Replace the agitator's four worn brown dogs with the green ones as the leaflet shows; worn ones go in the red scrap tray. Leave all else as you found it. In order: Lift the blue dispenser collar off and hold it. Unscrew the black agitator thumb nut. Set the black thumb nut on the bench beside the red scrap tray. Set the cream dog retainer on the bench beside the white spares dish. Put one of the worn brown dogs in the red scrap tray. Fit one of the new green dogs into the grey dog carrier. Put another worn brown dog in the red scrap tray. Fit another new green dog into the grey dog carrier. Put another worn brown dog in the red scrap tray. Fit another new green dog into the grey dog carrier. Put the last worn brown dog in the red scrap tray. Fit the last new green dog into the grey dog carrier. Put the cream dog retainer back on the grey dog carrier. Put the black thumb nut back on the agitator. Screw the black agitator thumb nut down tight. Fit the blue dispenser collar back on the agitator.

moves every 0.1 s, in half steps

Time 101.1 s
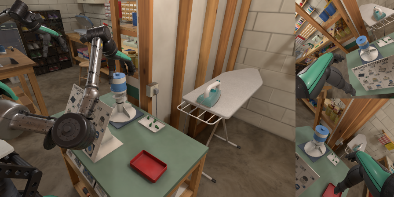C530 R470576430501600500551499586096t515488623i521606624m504606625r487607622l472604602e450580344 L384560473500600499449499414096t515512623i521394624m504394625r487393622l472396602e292536477

hold
B501497499
B503490496
B505481492
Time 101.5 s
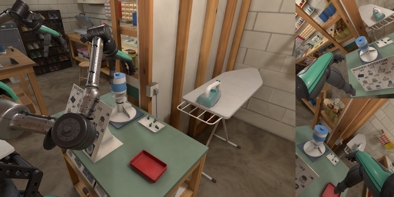C530 R471575429501600500552499586096t515488623i521606624m504606625r487607622l472604602e452580343 L385560473501600499448499415096t515512623i521394624m504394625r487393622l472396602e295536477

B508471487
B510462483
R512504496 B512454481
B513448478
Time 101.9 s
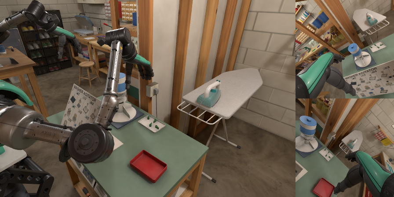C530 R493575415501600500556499583096t515488623i521606624m504606625r487607622l472604602e466580332 L409560464500600499443499418096t515512623i521394624m504394625r487393622l472396602e315536474

B515443476
B515440474
B516438473
B516438474
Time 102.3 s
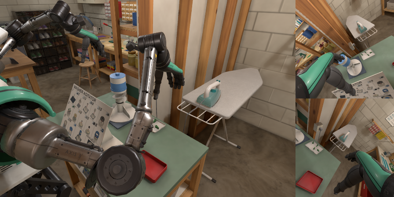C530 R521575394501600500563499578096t515488623i521606624m504606625r487607622l472604602e487580314 L442560449500600499437499422096t515512623i521394624m504394625r487393622l472396602e348536466

B515440475
B514443476
B513448478
B512455481
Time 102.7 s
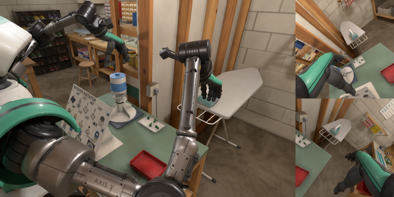C530 R543576375501600500567500574096t515488623i521606624m504606625r487607622l472604602e506580295 L468560435500600499432499426096t515512623i521394624m504394625r487393622l472396602e378536457

B510464484
B508472487
B505481492
B502491496
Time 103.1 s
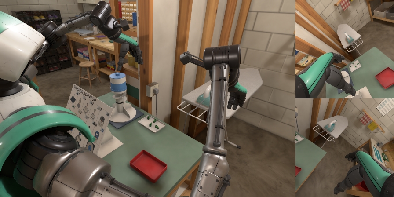C530 R557576362500600500570500571096t515488623i521606624m504606625r487607622l472604602e515580284 L483560425499600499429499429096t515512623i521394624m504394625r487393622l472396602e394536451

hold
hold
hold
hold
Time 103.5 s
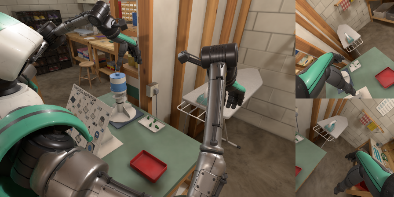C530 R555575363501600500570499571096t515488623i521606624m504606625r487607622l472604602e516580284 L482560426500600499429499429096t515512623i521394624m504394625r487393622l472396602e395536451

L505500497
hold
hold
hold
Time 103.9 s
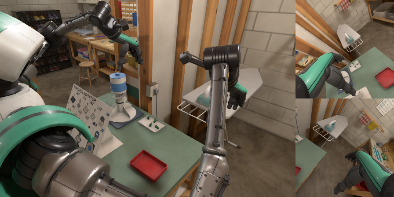C530 R556576362501600500570499571096t515488623i521606624m504606625r487607622l472604602e516580284 L483560425500600499429499429096t515512623i521394624m504394625r487393622l472396602e395536451

hold
hold
R502508501e501510503 L503508499e509522505
R502522501e503526505 L502522501e522554511
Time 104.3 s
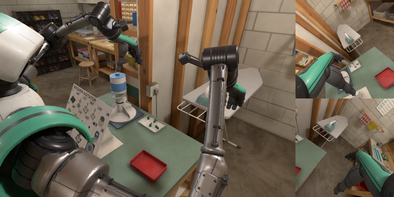C530 R556577363501600500570499571096t515488623i521606624m504606625r487607622l472604602e516581284 L482561425500600499429499429096t515512623i521394624m504394625r487393622l472396602e395537452

R502538501e504544508 L501538503e531580514
R501548503e503550503 L501548503e531588514
R501554503e502552501 L502554501e530588512
R500548500e504548501 L500548500e526578511
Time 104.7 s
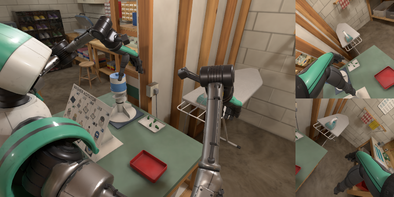C530 R556588363501600500570500571096t515488623i521606624m504606625r487607622l472604602e516591284 L483573426500600499429499429096t515512623i521394624m504394625r487393622l472396602e402556455

R499542497e505546504 L500542500e523570507
R499538497e507546504 L498538499499500502500e523568506
R498540499e507546504 L498540499e528570505
R498538499e507546504 L498540499500500500500e528570505
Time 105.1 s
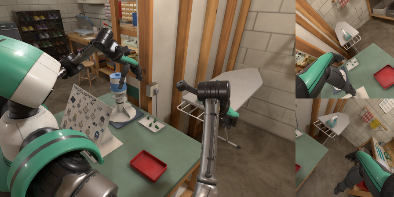C530 R556596363501600500570499571096t515488623i521606624m504606625r487607622l472604602e517602284 L483581426499600499429498429096t515512623i521394624m504394625r487393622l472396602e407571457

R498530499e510544509 L499530497e522556503
R499514497e508528509 L499514497e512526502
R499500497 L497500497
L497496497
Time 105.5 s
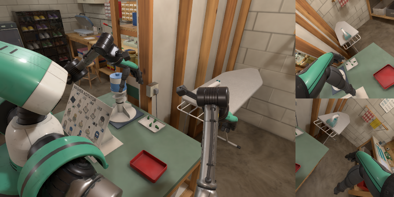C530 R556600363501600500570499571096t515488623i521606624m504606625r487607622l472604602e519608286 L482584426500600499429499429096t515512623i521394624m504394625r487393622l472396602e410579457

R496500499
hold
hold
E508497
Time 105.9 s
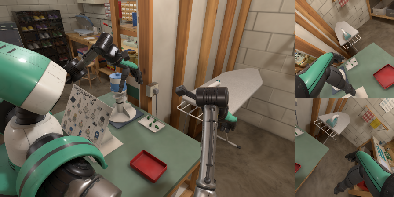C530 R555600362501600500570499571096t515488623i521606624m504606625r487607622l472604602e518608285 L482584425499600499429499429096t515512623i521394624m504394625r487393622l472396602e410578457

E532488
E565477
E594466
E608461
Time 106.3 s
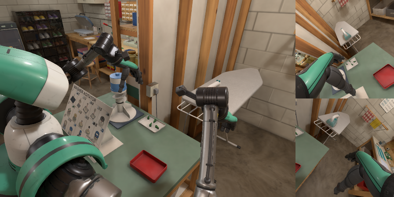C530 R555600362501600500570499571096t515488623i521606624m504606625r487607622l472604602e518608286 L482584425500600499429499429096t515512623i521394624m504394625r487393622l472396602e410578457

E602463
E577472
hold
R500500500
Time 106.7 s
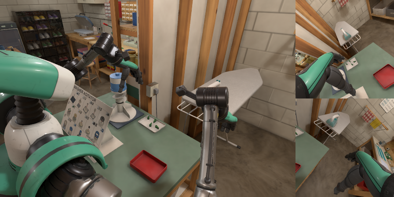C530 R555600362501600500570499571096t515488623i521606624m504606625r487607622l472604602e518608286 L482584425499600499429499429096t515512623i521394624m504394625r487393622l472396602e410578457

hold
hold
hold
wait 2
Le491486502
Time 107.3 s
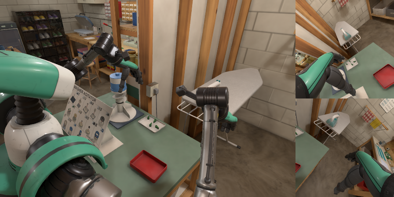C530 R556600362501600500570499571096t515488623i521606624m504606625r487607622l472604602e518608286 L482584425499600499429499429096t515512623i521394624m504394625r487393622l472396602e410578457

Le476462501
Le463446500
Le459444498
Le458438491
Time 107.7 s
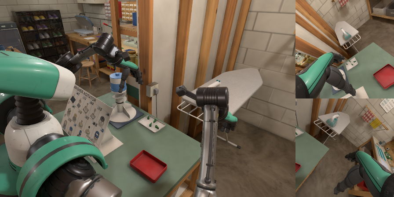C530 R556600362501600500570499571096t515488623i521606624m504606625r487607622l472604602e518608286 L482585425499600499429499429096t515512623i521394624m504394625r487393622l472396602e403569457

Le458438487
L499500498e460442483
L500500500e463444477
Le466448475
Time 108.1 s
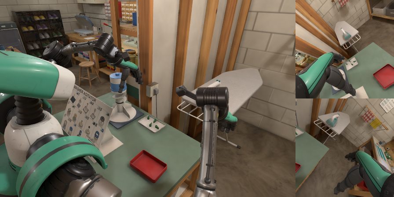C530 R556600362501600500570499571096t515488623i521606624m504606625r487607622l472604602e518608286 L482585425500600499429499429096t515512623i521394624m504394625r487393622l472396602e394555453

hold
hold
L498500501
hold
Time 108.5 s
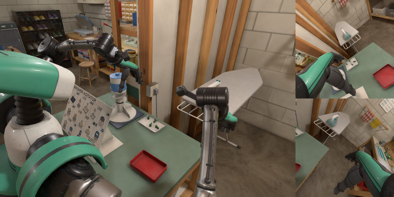C530 R555600362501600500570499571096t515488623i521606624m504606625r487607622l472604602e518608286 L482584425500600499429499429096t515512623i521394624m504394625r487393622l472396602e392552451

hold
Ri500501500
Rt500495498i500506497m500503498r500501500
Rt497487494i500515492m500510494r500506497l500503498 L500500500
Rt500481488i500519488m500514491r500514491l500507495
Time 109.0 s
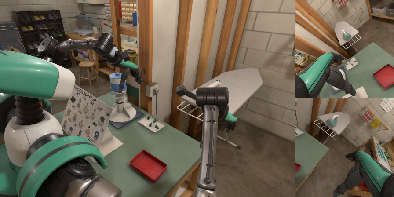C530 R556600362501600500570499571096t515484621i521609623m504609623r487608621l472605602e518608286 L482584425500600499429499429096t515512623i521394624m504394625r487393622l472396602e392552451

Rt501481486i500520487m500520486r500517488l498515488
Rt500487489i500513488r500517487l498516485
Rt500494493m500510492
Ri500503496r500507494
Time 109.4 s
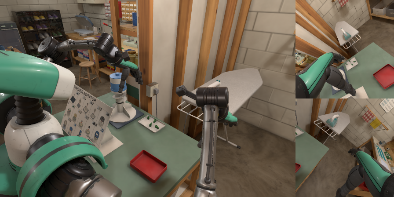C530 R556600362501600500570499571096t514464607i521629608m504629609r487629606l471620590e518608286 L482585425500600499429499429096t515512623i521394624m504394625r487393622l472396602e392552451

Rl499504496
hold
Rl499504496 Li499500500m500510500r500504501
Rl499504496 Li497500500m500534493r500524499l501512505
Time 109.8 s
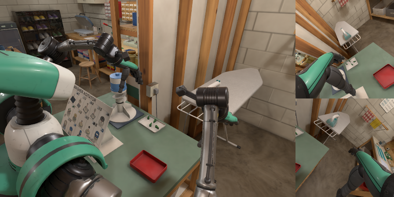C530 R556600362501600500570499571096t515464606i521630607m504630608r487631604l470623586e518608286 L482585425500600499429499429096t515512623i521394624m504399625r488395622l472396602e392552451

Li495500500m501555471r501558481l504543504
Li495500500m502550457r502561455l507563481
Lm502529460r503540449l506551455
Lm501509478l503524457
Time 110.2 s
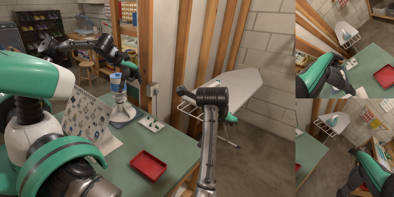C530 R556600362501600500570499571096t515464606i521630607m504630608r487631604l470624585e518608286 L482585425500600499429499429072t515512623i515395624m506456582r490460576l479462576e392552451

Ll500502476
Lm500500495l500500494
Lm500500496r500500496l501500496
R496500505501500502500t500504505i500494505m500495505r500495505l502495506 L495500506t500495502i500510502e490496500
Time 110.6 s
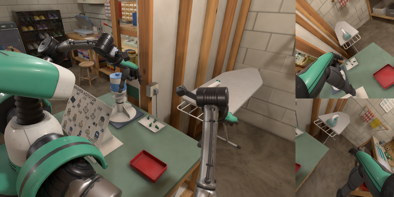C530 R556600363501600500571499571096t515464606i521630607m504630608r487631604l470624585e518608286 L482585425500600499429499429072t515512623i515395624m506456575r490460568l479462561e392552451

R489500518502500503500t500510509i500489509m500489509r500489509l502491510 L485502516t500490502i500516502
R478500534506500505500t500511509i500488509m500488509r500488510l502495505 L474506529500502500500t500489501i500516501
R467498549510500507500t500509506i500494504m500494504r500494504l501495505 L462508543500504500500t500488500i500512500
R459500563513502510500t501504503m500499500r500496503 L452510556500504500500t500490500i500511500
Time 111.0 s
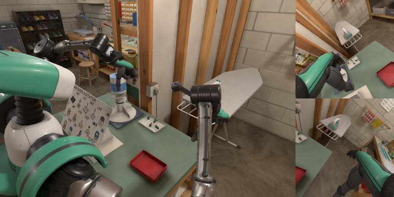C530 R551600369497600505571499571096t515474615i521618616m504619617r487620614l472617592e520610290 L477586431500600499428499430051t515500625i515412625m506456574r490460566l479461560e385554455

R452500573512502513500t501506502i500494502m500497500 L443512565500504500500t500489500i500511500
R447502579515502514500t500496498i500498502m500498502 L438514571500506500500t500488500i500505500e421536524
R447502582516502515500t500499499 L433514575501506502500t500490500i500505500e414538519
R445500583516500515500t500505502i500500501m500499501 L433512575501506502500t500499500i500504500e418544514
